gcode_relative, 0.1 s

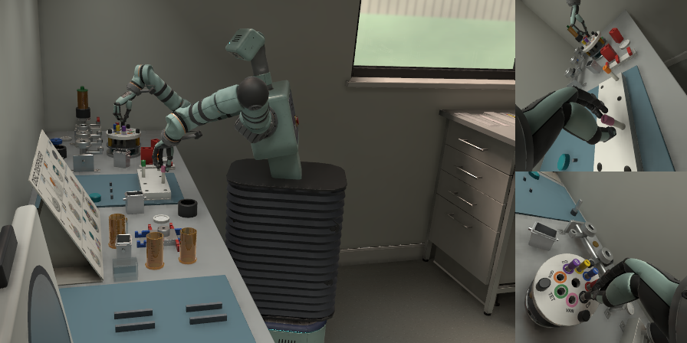R 657 -98 135, 0 0 -100, 77 64 0, 0, tips 13 34 104, 17 43 104, 4 44 104. L 394 315 92, 0 0 -100, -77 64 0, 26, tips 13 -20 104, 20 -58 105, 5 -59 105. Base. Camera -25 2100 713, 6 -95 -32, -99 -8 6

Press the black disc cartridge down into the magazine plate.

T1 G91 G1 X0.3 Y0.1 Z3.5
T2 G91 G1 X0.4 Y0.0 Z-0.2 A0.0 B0.0 C0.0 S26.1
